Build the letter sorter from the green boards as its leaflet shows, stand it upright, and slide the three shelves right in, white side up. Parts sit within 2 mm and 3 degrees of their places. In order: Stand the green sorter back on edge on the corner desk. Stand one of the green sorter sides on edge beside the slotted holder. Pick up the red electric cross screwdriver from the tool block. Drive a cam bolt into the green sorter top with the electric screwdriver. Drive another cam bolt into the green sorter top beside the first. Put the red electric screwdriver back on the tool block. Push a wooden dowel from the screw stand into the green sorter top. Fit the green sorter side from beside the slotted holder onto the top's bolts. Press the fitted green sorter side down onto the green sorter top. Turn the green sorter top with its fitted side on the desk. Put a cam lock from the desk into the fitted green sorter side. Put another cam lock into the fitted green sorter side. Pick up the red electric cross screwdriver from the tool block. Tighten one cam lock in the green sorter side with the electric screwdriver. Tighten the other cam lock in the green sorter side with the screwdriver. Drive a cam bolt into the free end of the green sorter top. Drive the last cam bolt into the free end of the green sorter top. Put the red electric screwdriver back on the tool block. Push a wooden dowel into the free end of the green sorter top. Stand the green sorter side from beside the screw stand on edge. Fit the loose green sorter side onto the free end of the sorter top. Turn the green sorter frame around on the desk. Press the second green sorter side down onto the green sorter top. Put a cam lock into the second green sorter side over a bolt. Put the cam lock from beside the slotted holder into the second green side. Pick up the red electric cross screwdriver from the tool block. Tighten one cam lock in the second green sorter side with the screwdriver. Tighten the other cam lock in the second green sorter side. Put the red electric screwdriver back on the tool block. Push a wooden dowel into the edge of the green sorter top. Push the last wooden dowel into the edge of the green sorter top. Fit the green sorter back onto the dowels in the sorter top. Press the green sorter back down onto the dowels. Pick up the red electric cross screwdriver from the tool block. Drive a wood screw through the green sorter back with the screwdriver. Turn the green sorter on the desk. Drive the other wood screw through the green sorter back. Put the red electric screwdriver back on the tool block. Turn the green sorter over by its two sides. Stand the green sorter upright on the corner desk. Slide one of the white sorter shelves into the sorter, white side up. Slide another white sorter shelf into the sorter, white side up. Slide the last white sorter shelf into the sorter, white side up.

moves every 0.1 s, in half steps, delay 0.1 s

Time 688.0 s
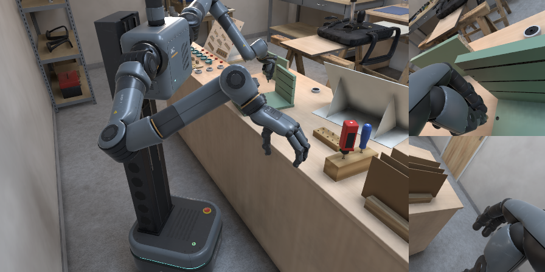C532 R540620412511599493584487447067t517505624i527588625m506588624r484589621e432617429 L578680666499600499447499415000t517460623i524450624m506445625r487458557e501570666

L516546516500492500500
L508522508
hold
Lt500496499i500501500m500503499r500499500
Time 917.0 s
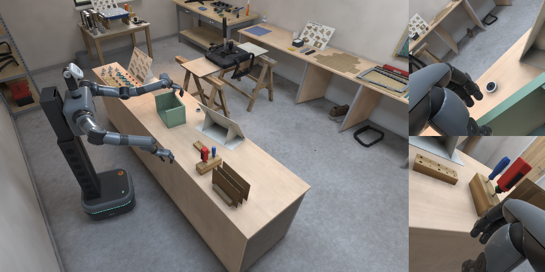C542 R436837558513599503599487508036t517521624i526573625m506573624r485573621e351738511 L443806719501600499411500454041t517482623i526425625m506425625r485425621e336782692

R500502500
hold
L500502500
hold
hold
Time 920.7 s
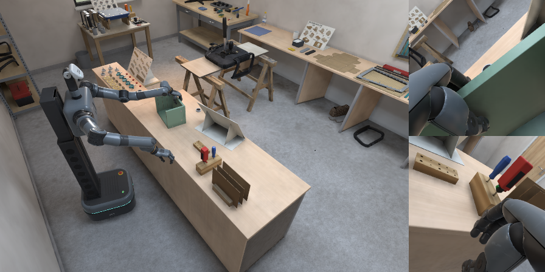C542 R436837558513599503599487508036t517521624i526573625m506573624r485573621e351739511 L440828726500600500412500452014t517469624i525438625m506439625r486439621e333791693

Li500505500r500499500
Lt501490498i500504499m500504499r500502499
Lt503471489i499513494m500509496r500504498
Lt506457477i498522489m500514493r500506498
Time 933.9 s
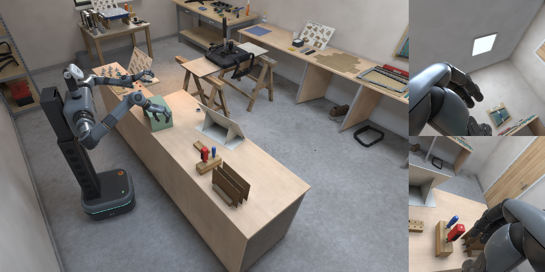C542 R436741559514599502599486508036t517521624i526573625m506573624r485573621e343741505 L394765717586551500450585487036t517479624i526427624m506427625r485427621e257773740

R500464500 L535572546467486554500
R500466500 L515568552467482552500
R500464500 L501560558467478552500
R498464500498500500500 L485548564471474552500
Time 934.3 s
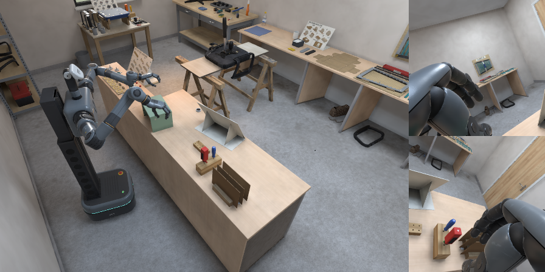C542 R436733558514599502599486508036t517521624i526573625m506573624r485573621e349743508 L398780727561579491425554461036t517479624i526427624m506427625r485427621e262753741

R498464502 L473536568473472552500
R500466500 L459524570473468552500
R500466500 L449512571475466550500
R500468500 L439502569479460546500
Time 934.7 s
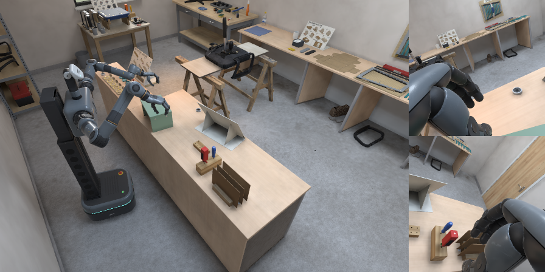C542 R436726558514599501599486508036t517521624i526573625m506573624r485573621e353742511 L390786739535592485423519439036t517479624i526427624m506427625r485427621e263747741

R500472500 L433498567484456544500
R500476500 L431496559488452540500
R500478500 L431500549492448536500
R500480500 L434506539496444532500
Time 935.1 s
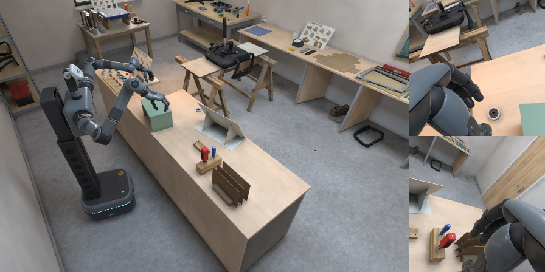C542 R436720559514599501599486509036t517521624i526573625m506573624r485573621e357741515 L373786754510597480451487414036t517479624i526427624m506427625r485427621e264743740

R500482500 L438514527498442528500
R500486500 L444520519500442522500
R500490500 L450524513502444518500
R500492500 L462522508502456512500
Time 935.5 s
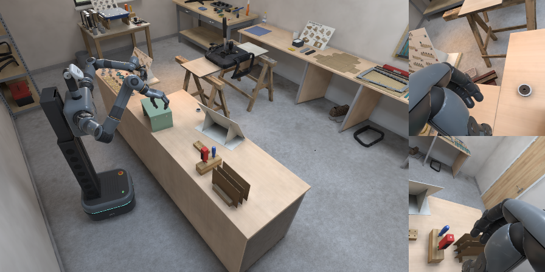C542 R436717559514599501599486508036t517521624i526573625m506573624r485573621e359740517 L360790758502598480494481402036t517479624i526427624m506427625r485427621e265744740

R500492500 L476516504502470508500
L488508502502484506500
L496502500500494502500
L500500500
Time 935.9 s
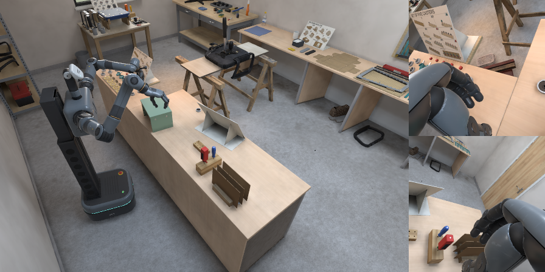C542 R436716559514599501599486508036t517521624i526573625m506573624r485573621e359739518 L357792758501598481508481402036t517479624i526427624m506427625r485427621e266744740

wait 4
R498500498
hold
hold
hold
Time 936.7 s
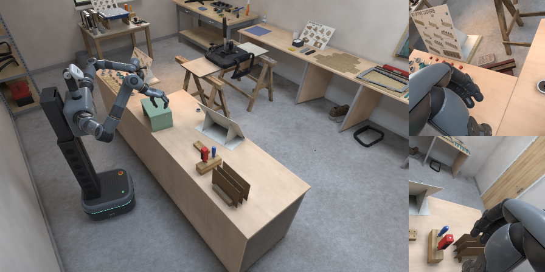C542 R436716558514599501599486508036t517521624i526573625m506573624r485573621e359740518 L357792758501598481508481402036t517479624i526427624m506427625r485427621e266744740

B500500498
B500500493
B500500485
B500500475
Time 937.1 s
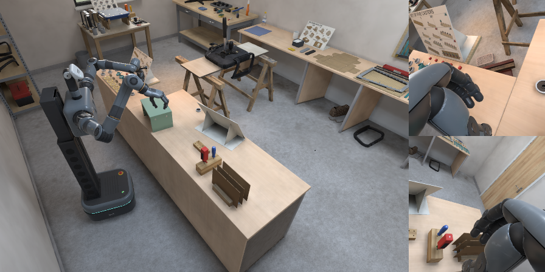C542 R435716555514599500599486507036t517521624i526573625m506573624r485573621e357740516 L360792756501598481506481402036t517479624i526427624m506427625r485427621e269744740

R500500496 L502500498 B500500466
B500500459
R500500496500502500500 B500500452
L500498498 B500500446
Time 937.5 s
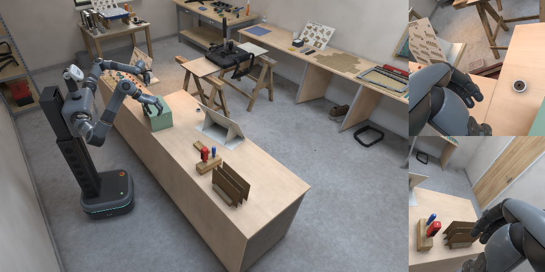C542 R429716539514599499599486496036t517521624i526573625m506573624r485573621e349739509 L374792746499598481496481402036t517479624i526427624m506427625r485427621e280744740

R498500498 B500500440
B500500435
L500500498 B500500430
L500500498 B500500425
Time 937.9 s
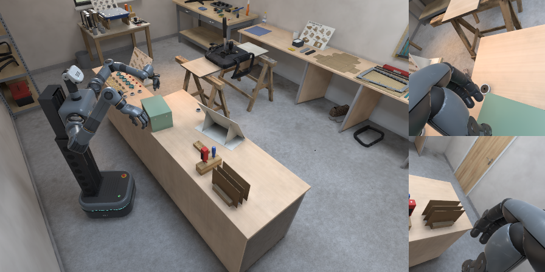C542 R410716506513599496596486475036t517521624i526573625m506573624r485573621e323739493 L401792721495598482476481405036t517479624i526427624m506427625r485427621e310745734

L500500498 B500500421
R498498498 B500500419
B500500418
B500500418
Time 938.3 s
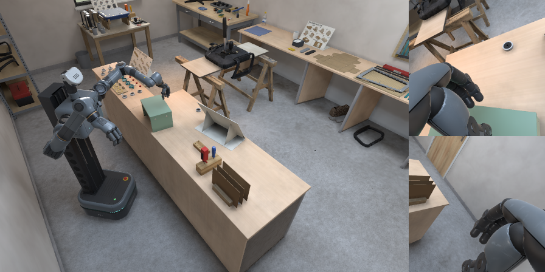C542 R380716475512599493587486452036t517521624i526573625m506573624r485573621e293739483 L424792685491598483453481414036t517479624i526427624m506427625r485427621e339745720

B500500418
B500500419
B500500421
B500500425
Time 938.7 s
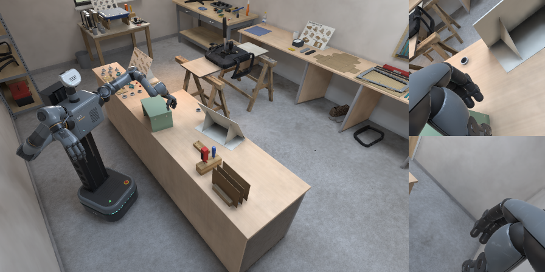C542 R348716454510599490574486435036t517521624i526573625m506573624r485573621e269739481 L436792650487598486436481426036t517479624i526427624m506427625r485427621e358745706

B500500429
R500500502 B500500433
B500500439
B500500446
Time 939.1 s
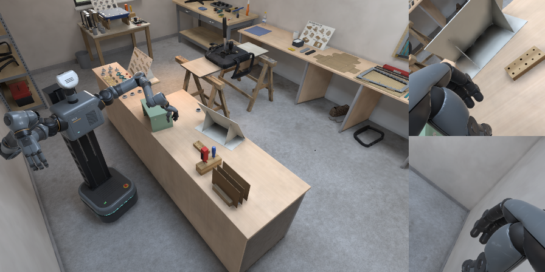C542 R313716441508599488559486420036t517521624i526573625m506573624r485573621e241739484 L441792613485598489421481441036t517479624i526427624m506427625r485427621e377745684

R502500502 L500500502 B500500452
B500500459
L502500504 B500500467
R502498502 B500500475
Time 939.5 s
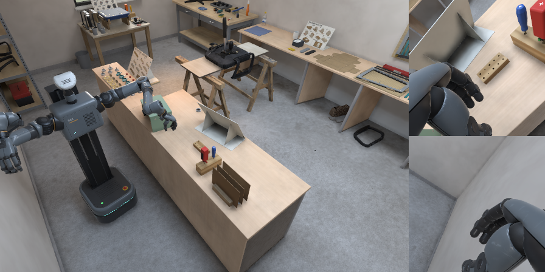C542 R289716436506599487547486413036t517521624i526573625m506573624r485573621e222740490 L439792589483598491414481453036t517479624i526427624m506427625r485427621e386745667

B500500483
R504500502 L500500504 B500500492
B502500499
B507500502
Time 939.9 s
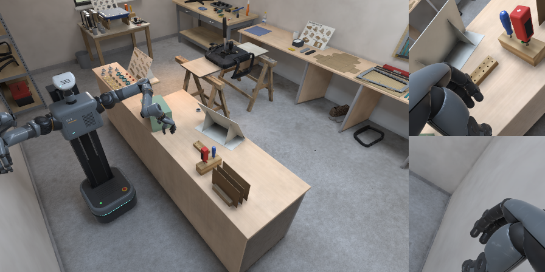C542 R282716436506599487543486411036t517521624i526573625m506573624r485573621e216740492 L439792582483598492412481457036t517479624i526427624m506427625r485427621e389744660

B514500503
B521500504
B528500505
R504502494 B534500506
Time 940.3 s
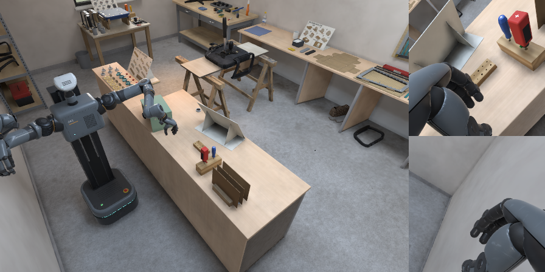C542 R289715429506599487544486411036t517521624i526573625m506573624r485573621e223740485 L444792578483598492412481456036t517479624i526427624m506427625r485427621e395744655

B540500507
B546500509
B552501510
B556501510
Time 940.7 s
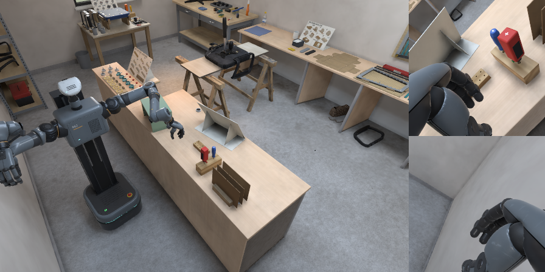C542 R307715415506599487546486413036t517521624i526573625m506573624r485573621e239739469 L458792567483598491413481454036t517479624i526427624m506427625r485427621e407744643

B560501509
B563500508
B566501510
B569501512
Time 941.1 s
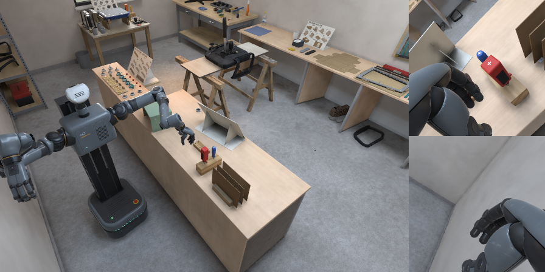C542 R331715396506599487549486414036t517521624i526573625m506573624r485573621e262739448 L478792552484598491415481451036t517479624i526427624m506427625r485427621e424744627

B571501512
B570501510
B571501511
B569501511
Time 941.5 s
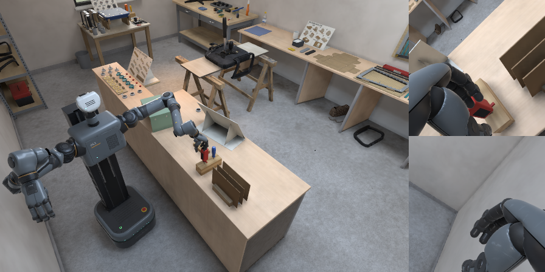C542 R357716377507599488552486416036t517521624i526573625m506573624r485573621e282739430 L499792539484598490417481448036t517479624i526427624m506427625r485427621e439744614

B569501510
B567501510
B564500510
B561500509
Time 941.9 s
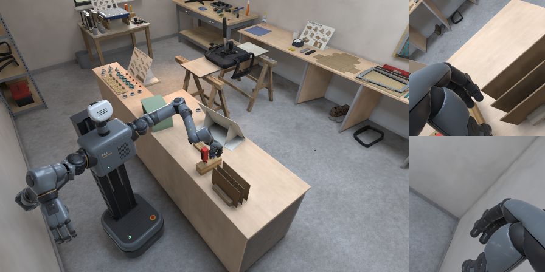C542 R385716358507599488554486417036t517521624i526573625m506573624r485573621e309739408 L521792524484598490418481445036t517479624i526427624m506427625r485427621e459744597

B556500510
B552501510
B546500508
B541500506
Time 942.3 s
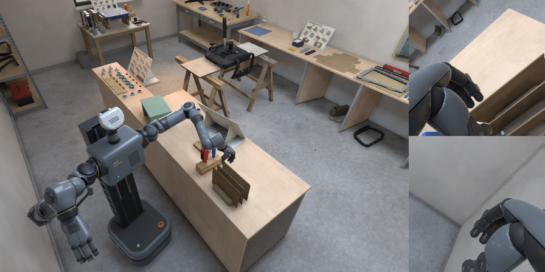C542 R411716342507599488557486419036t517521624i526573625m506573624r485573621e336739387 L542792512484598489420481443036t517479624i526427624m506427625r485427621e480744581

L498498502 B535500505
B529500506
B523500504
B516500503
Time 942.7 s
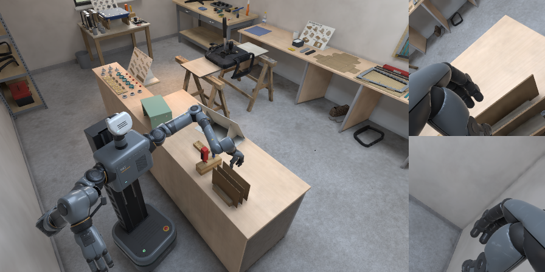C542 R422716334507599488558486420036t517521624i526573625m506573624r485573621e346739380 L551792506484598489421481442036t517479624i526427624m506427625r485427621e488744575

B508500502
hold
hold
hold
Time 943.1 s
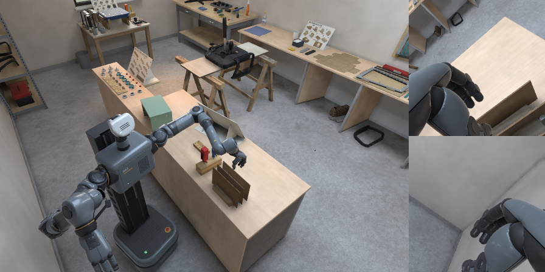C542 R425716333508599488558486420036t517521624i526573625m506573624r485573621e350739377 L554792505485598489421481442036t517479624i526427624m506427625r485427621e491744573

hold
hold
hold
hold
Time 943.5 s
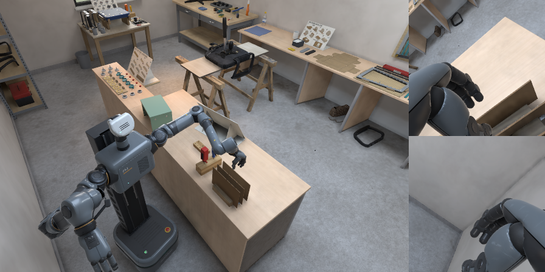C542 R425716333508599488558486420036t517521624i526573625m506573624r485573621e350739377 L553792505485598489421481442036t517479624i526427624m506427625r485427621e491744573

hold
L502512512t500495500i500504500m500506500r500504500
L504528522500498500500
L506540534t500495500i500504500m500506500r500504500
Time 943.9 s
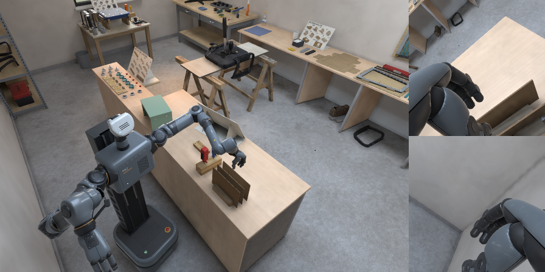C542 R425716333508599488558486420036t517521624i526573625m506573624r485573621e350739377 L554794507485598489421481441031t517477624i526429624m506430625r485429621e490744574

L508546540500496500500t500500499i500499500m500501499r500504500
L506540536t501491498i500504499m500503499
L504528524t500499500i500501500m500501500r500501500
L502514512t500496500i500502500m500501500r500501500
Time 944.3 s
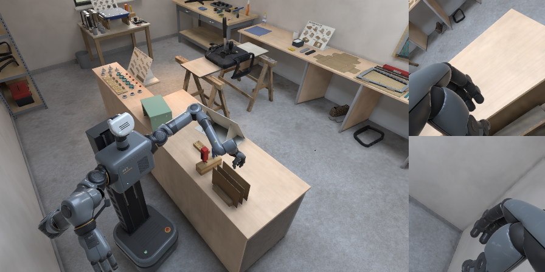C542 R425715333508599488558486420036t517521624i526573625m506573624r485573621e350739377 L555803515485598489422481440021t517471622i525433624m506434624r486433621e487743578

Lt501485496i499508498m500505498
Lt500501500i500499500m500501500
Lt500505501i500499501m500498501
hold
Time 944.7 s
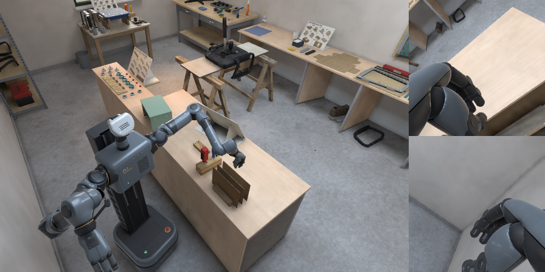C542 R425716333508599488558486420036t517521624i526573625m506573624r485573621e350739377 L555804515485598489422481440017t517468622i525434624m506436624r486434621e486743578

hold
L500498498
hold
hold
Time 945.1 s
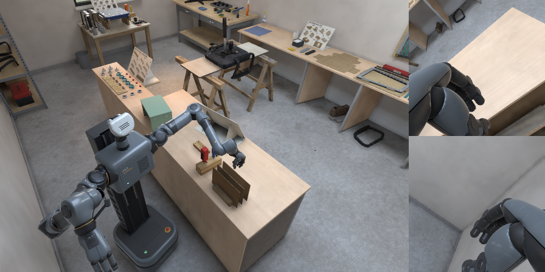C542 R425716333508599488558486420036t517521624i526573625m506573624r485573621e350739377 L555804515485598489422481440021t517472623i525434625m506434625r486434621e486743578

hold
L502516498
L502532496498498502500
L502546494
L504554494500500502500
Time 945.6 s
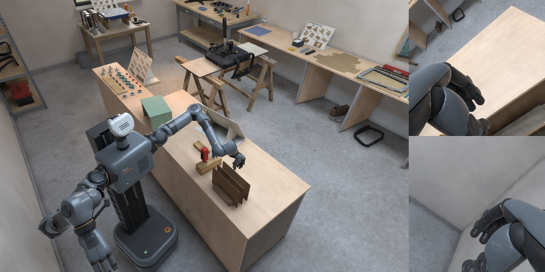C542 R425716333508599488558486420036t517521624i526573625m506573624r485573621e350739377 L555808515484598488423480439022t517472623i525434625m506434625r486434621e488745577

L502556498
L498556500
L498556500
L498554500
